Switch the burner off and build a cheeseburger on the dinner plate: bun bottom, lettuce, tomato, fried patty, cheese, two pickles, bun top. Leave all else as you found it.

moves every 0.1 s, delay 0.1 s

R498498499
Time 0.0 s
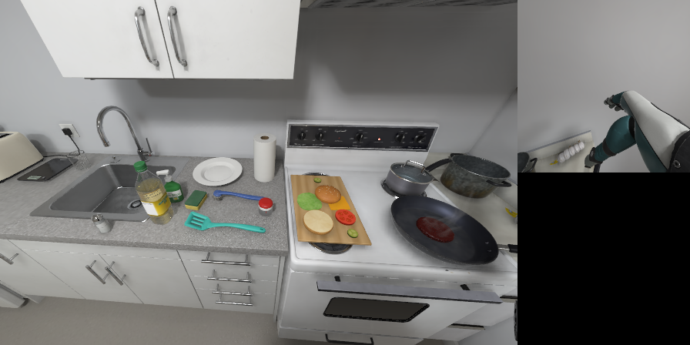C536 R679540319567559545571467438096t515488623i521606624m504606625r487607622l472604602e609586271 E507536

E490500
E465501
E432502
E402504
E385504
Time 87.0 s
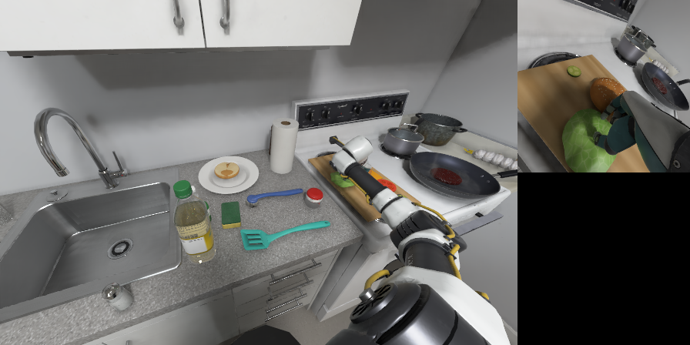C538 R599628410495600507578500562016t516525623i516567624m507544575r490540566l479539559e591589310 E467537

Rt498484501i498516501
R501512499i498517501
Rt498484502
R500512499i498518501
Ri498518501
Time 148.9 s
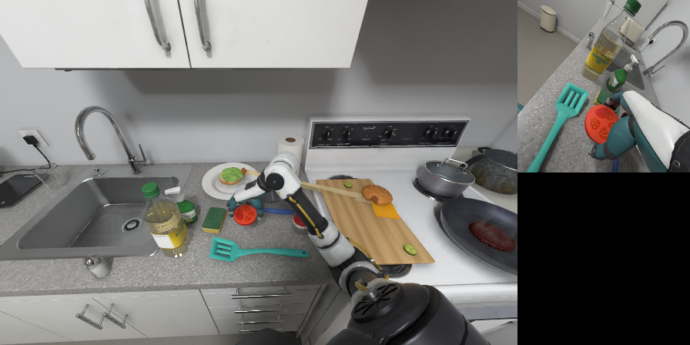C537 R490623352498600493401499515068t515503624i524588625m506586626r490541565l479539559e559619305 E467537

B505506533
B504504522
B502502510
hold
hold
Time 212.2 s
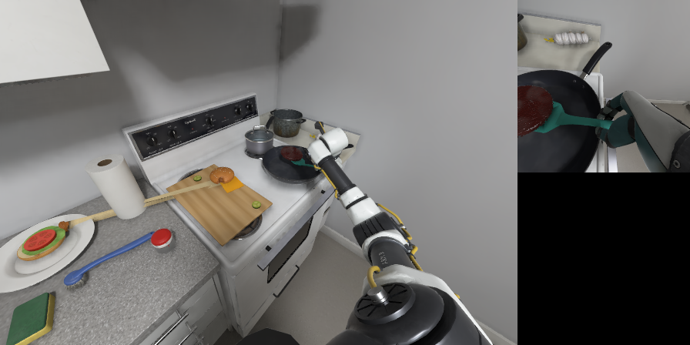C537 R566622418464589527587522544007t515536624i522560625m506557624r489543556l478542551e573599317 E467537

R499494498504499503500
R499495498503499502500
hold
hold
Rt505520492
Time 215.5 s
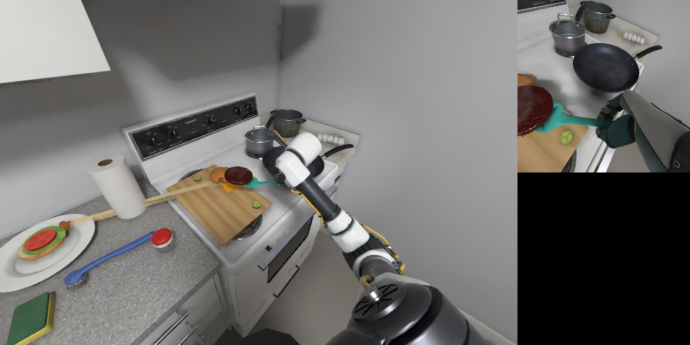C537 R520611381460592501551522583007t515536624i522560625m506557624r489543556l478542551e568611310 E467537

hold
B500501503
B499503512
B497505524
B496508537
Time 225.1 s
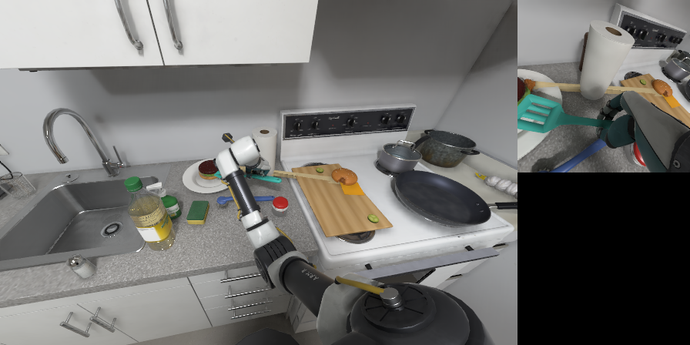C537 R493619399476596513564506576007t514536624i523560625m506557624r489543556l478542551e512615310 E467537

R501492470507484508500
R505494460502483506500
R509501453499481503500
R509512450500480502500
R508520449502481503500
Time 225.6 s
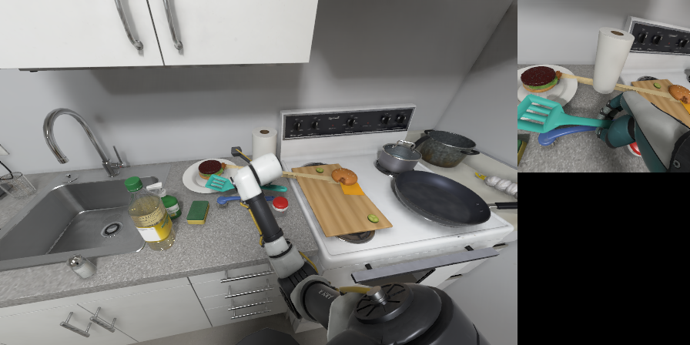C537 R494618384461591514540504591007t514536624i523560625m506557624r489543556l478542551e527626299 E467537

R505523448504482505500
R501521447504482507500
R498518450503484507500
R496516456502487507500
R496518469501491506500
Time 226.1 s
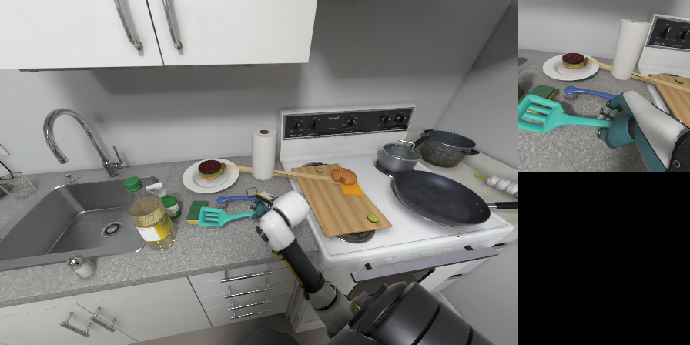C537 R495629357450586505508499600007t514536624i523560625m506557624r489543556l478542551e554634277 E467537

R497522481500494504500
R498521491500497503500
R498519497
R499514500500500501500
R499510500
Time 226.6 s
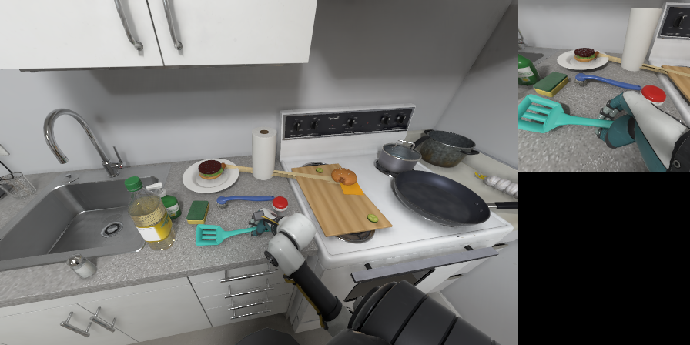C537 R494639349444583502500498600007t514536624i523560625m506557624r489543556l478542551e563633264 E467537

R499506499
R499503499
R499501500
hold
Rt506521492m499496498
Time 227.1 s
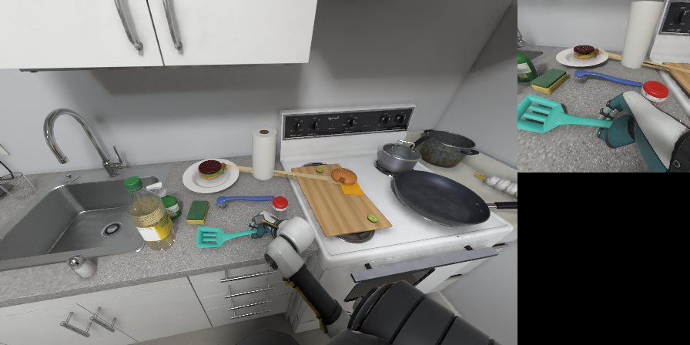C537 R495642349444583502501498600007t514536624i523560625m506557624r489543556l478542551e563633261 E467537

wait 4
R498499501
hold
R498499501
R498499500t505521492i498482493m500498499
hold
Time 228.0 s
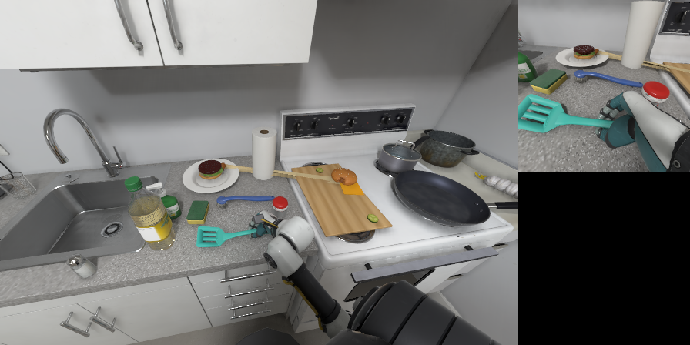C537 R494642350444583502501498600007t514536624i523560625m505556624r489543556l478542551e563633262 E467537

hold
Rt503513496i498489496m500498499
Rt501502500i499498500m500499500
Rt500498500i499502500m500502500
Rt501497500i500504500m500504500
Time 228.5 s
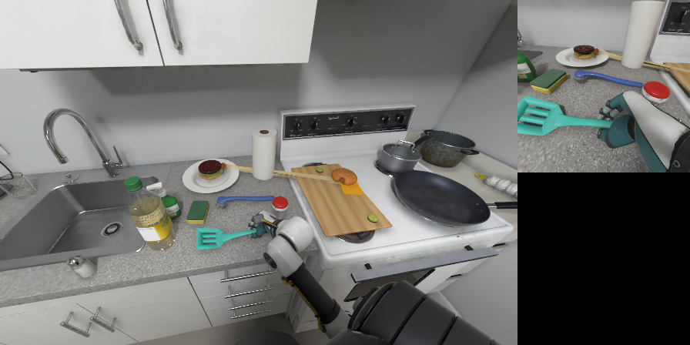C537 R494642350444583502501498600009t514534624i524560626m505557625r489544556l478542551e562633262 E467537

Rt501492500i500508500m500509500r500499501l500499501
Rt501486499i500513499m500515500r500499502l500500503
Rt501489500i500509500m501515500r500499505l500499504
Rt500494500i500504500m501509500r501497505l501498506
Rm501501501r500498506
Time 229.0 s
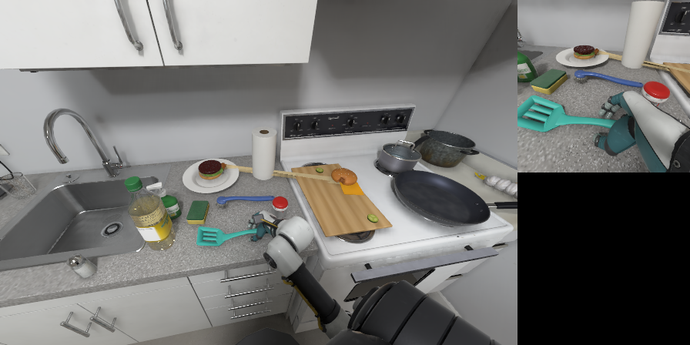C537 R494642350444583502501498600037t515521624i524573625m506574625r490542559l478541554e562633262 E467537

Rl501500502
R499498499t500491500i500510500m500508500r500501503l501500502
R500494499500500499500t500489500i500512500m500511500r500500502
R501489500500500498500m500509500r500500502
R501482500500500496500l500499501
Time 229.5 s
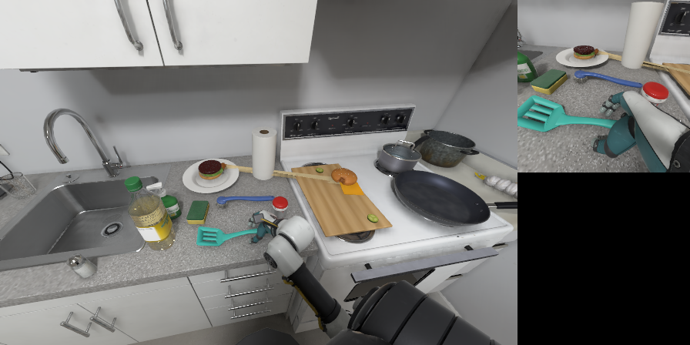C537 R495641350445583502501498600055t515512624i524582626m506583625r490540565l479540559e563633262 E467537

R502478500500500495500
R503474500500500494500
R503474499500500493500
R502477499500500494500
R500484500
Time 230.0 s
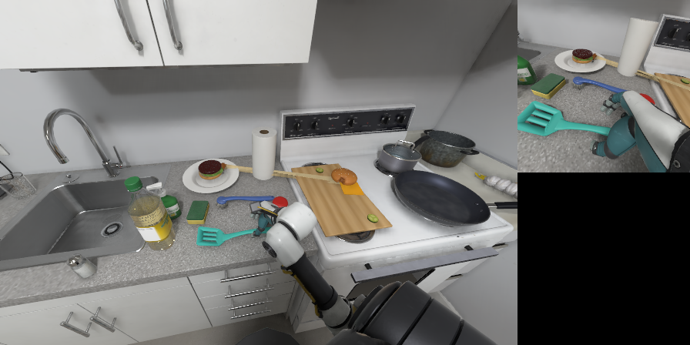C537 R497630350453588502501498600059t515510624i524584625m506584625r490540566l478539560e560633270 E467537

R499491500500500498500
hold
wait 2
Rt500499500i500501500
Rt500496501i498505501m499491497
Rt500488501i495513501m499477485
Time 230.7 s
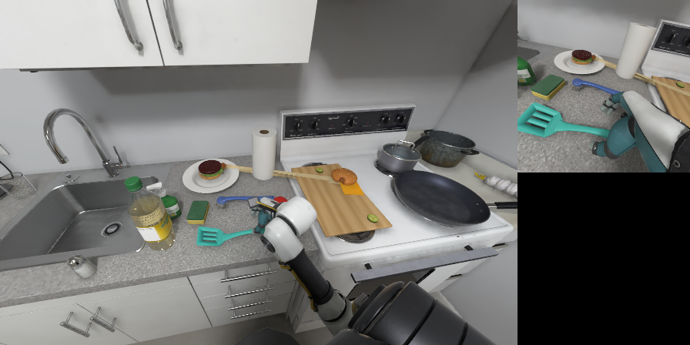C537 R497627350455589502501498600060t515509624i524585626m506584625r490540566l478539560e557634273 E467537

Rt500483500i494517499m499463464
Rt501483498i494514497m501471457
Rm501485470
Ri498504499
Rm500499494
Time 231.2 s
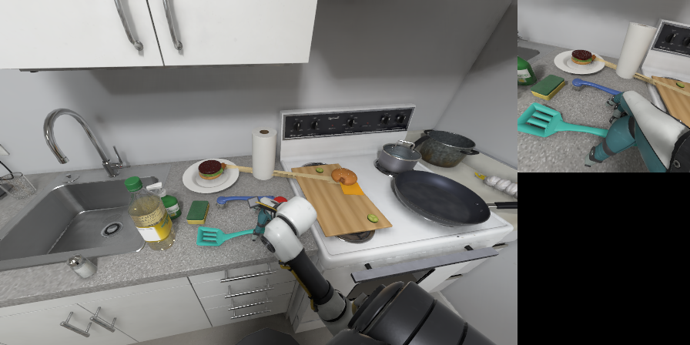C537 R497627350455589502501498600070t515489623i516604624m506544579r490540566l478539560e557634273 E467537

hold
hold
R498494507499499498500t499502500i499496501m500500499
R497491517499496496500t499512501i499483499
R497493532498494493500t500515501i500483498
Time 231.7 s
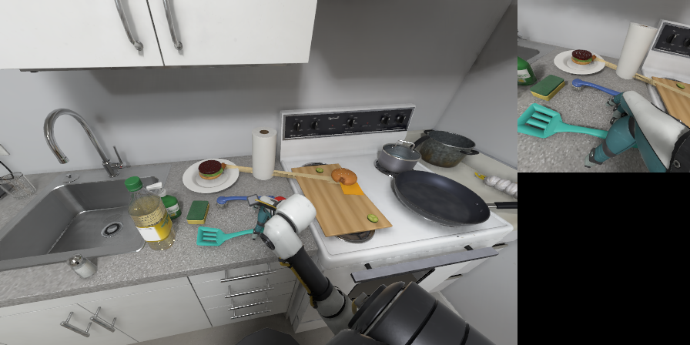C537 R497626352456590501500499600068t515489623i515603624m506544575r490540566l478539560e557633275 E467537

R499498543497492491500t500514498i500486493
R503498551496491490500t500511492i501487484
R509495554496491491500t501513483
R517489553496492493500i500497492
R523485550497493495500t500504492i500500498
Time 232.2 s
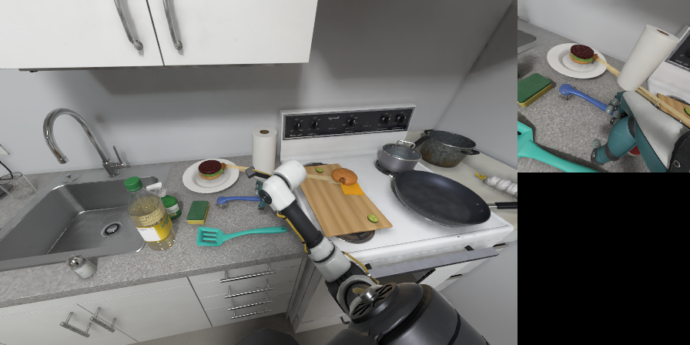C537 R500625375471595489485507599032t516513613i516577609m506544575r490540566l478539560e557624298 E467537

R530480545499495498500t499500500i500499499m500500499
R535478539501497500500t500504501i501494498m500500497r500500498l501501498
R541478532503498502500t500503498i500499499m500500499r501500500l501500500
R545481526504498503500t501501497i500502500m500500501r500500501
R548494521504498503500t500499498r500500501l500500501
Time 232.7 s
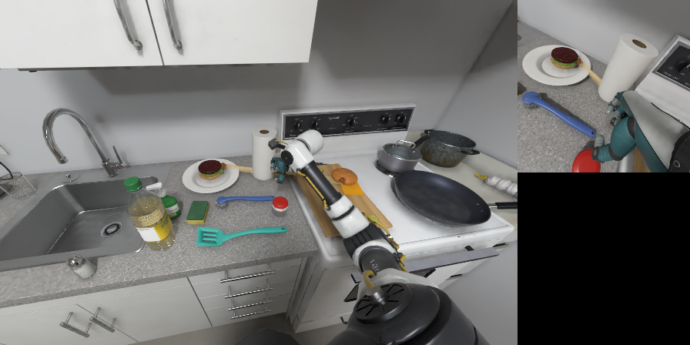C537 R517616396473595486477507597026t516518608i516575607m506544573r490540565l479539559e568606314 E467537

R548509518504498503500
R546524515
R543531514
R542531513501501500500
R542525513502502499500
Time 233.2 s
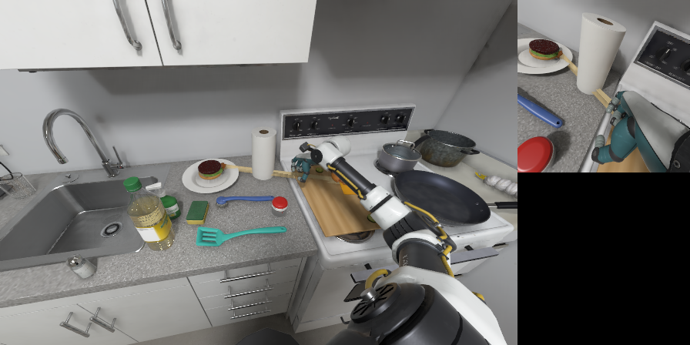C537 R540625405470595489475503597029t516517607i516578607m506544574r490540566l479539560e586591311 E467537

R540511514503503500500
R537499513504503500500
R530488512504503501500
R522486509503503501500
R512489505
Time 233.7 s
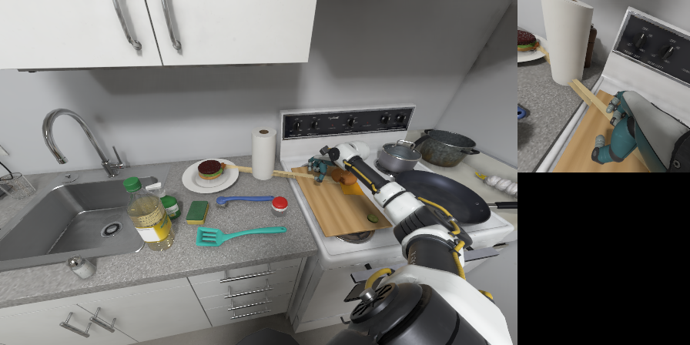C537 R559628413469595496479498598029t516517607i516578607m506544574r490540566l479539560e590586310 E467537

R504495501501501500500
hold
hold
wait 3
R499498497
hold
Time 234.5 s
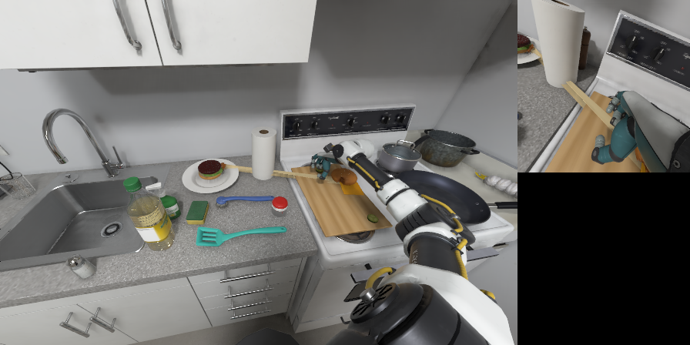C537 R561626414469595497481497598029t516517607i516578607m506544574r490540566l479539560e591584311 E467537

hold
R499498498
hold
hold
B500500495
B502498482
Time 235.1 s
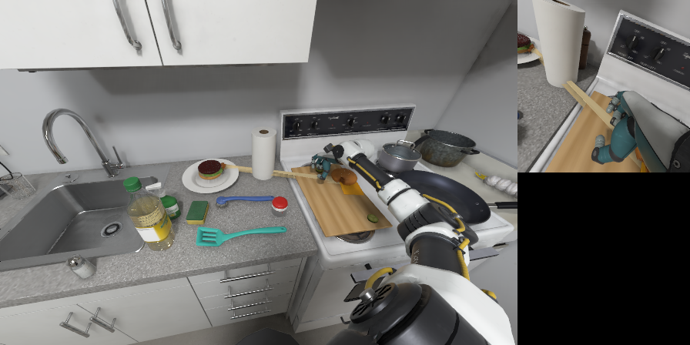C537 R561626414469595497481497598029t516517607i516578607m506544574r490540566l479539560e591584311 E467537

B504497464
B505496450
B505495443
B505495445
B504496455
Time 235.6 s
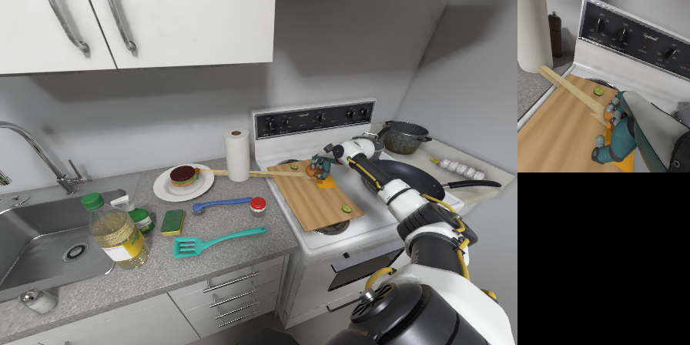C537 R561626414469595497481497598029t516517607i516578607m506544574r490540566l479539560e590584312 E467537

B503498471
hold
hold
hold
hold
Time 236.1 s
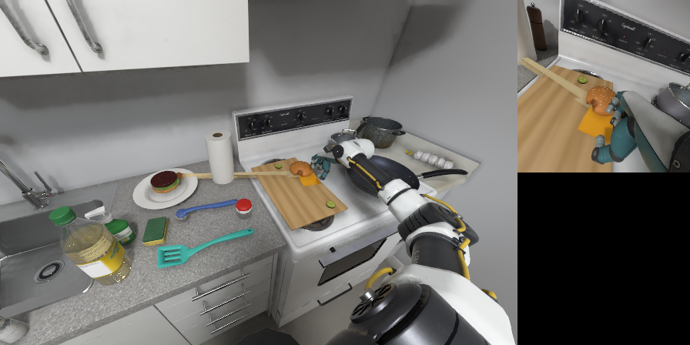C537 R561626414469595497481497598029t516517607i516578607m506544574r490540566l479539560e592584310 E467537

hold
R500505501
R499512503
R498518504
R497518503
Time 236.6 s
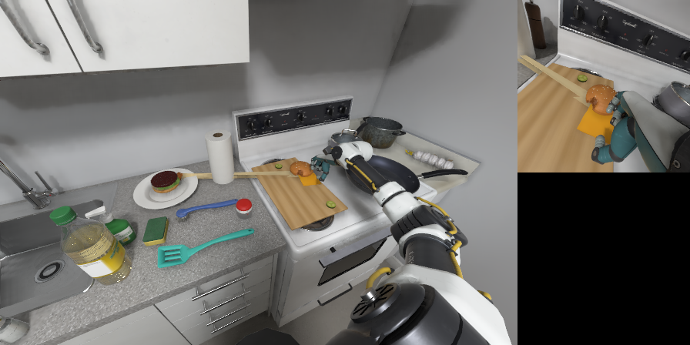C537 R561630415468595497481497598029t516517607i516578607m506544574r490540566l479539560e589587311 E467537

R497517501
R497515499
R497513498
R497511498
R498509498
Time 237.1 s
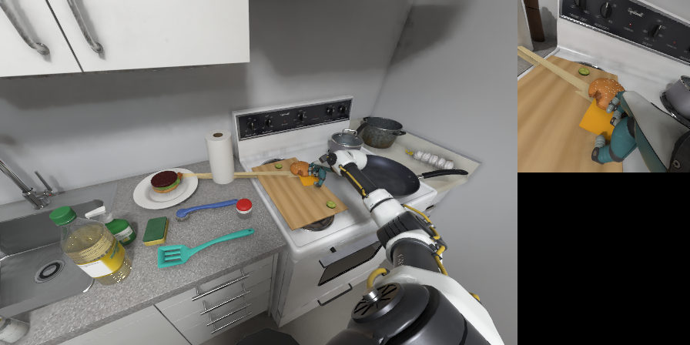C537 R560639416468595497481497598029t516517607i516578607m506544574r490540566l479539560e584593312 E467537

R498508498
R498506498i500499500
R499505498
Ri500499501
R499502498
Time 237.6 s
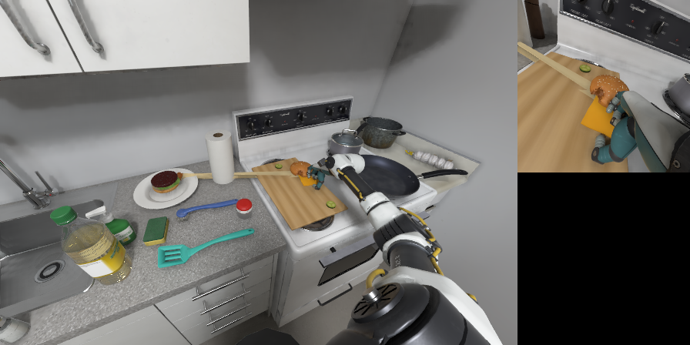C537 R560642416468595498481496598029t516517607i516578607m506544574r490540566l479539560e583595312 E467537

Rt500505500i500494501
Rt501512500i501488500
Ri501488500
Rt501509500i502488500
Ri501495500
Ri501495500
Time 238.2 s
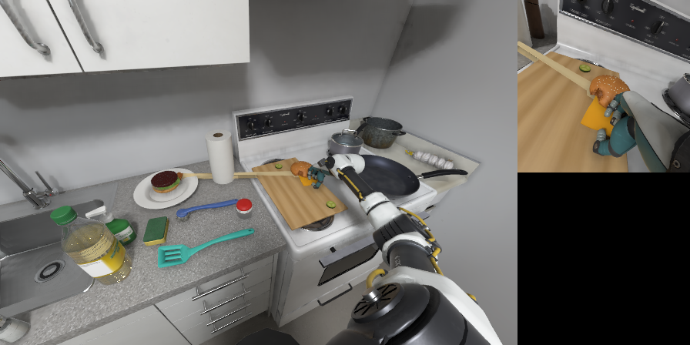C537 R560642416469595498481496598012t517528607i517566608m506544574r490540566l479539560e582595312 E467537

Rt499500500i500498499
Rt499499499i501493498m500500498r500500498l500500498
Rt500504498i502489496m500500497r500500497
Rt500506497i502488495m500500497r500500497l501500497
Rt500507498i501491497m500500497r500500497
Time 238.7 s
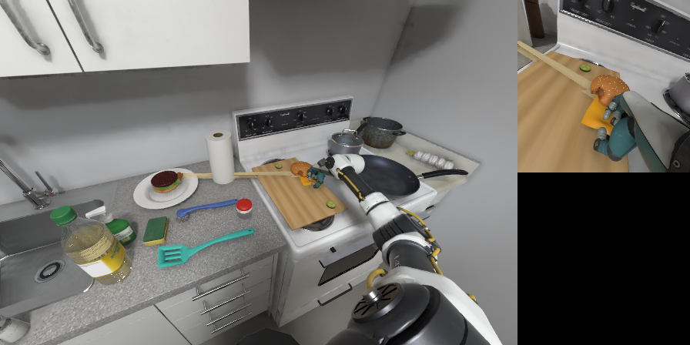C537 R560642416469595497481496598006t518530605i519558606m506544573r490540564l479539558e582595312 E467537

Rt501506499i501494499m500500497r500500497l501501497
Rt501505499i501495500m500500497r500500497
Rt501506499i501494499m500500497r500500497l500500498
Rt500507498i500493498m500500497r500500497l500500498
Ri500492497m500500497l500500498
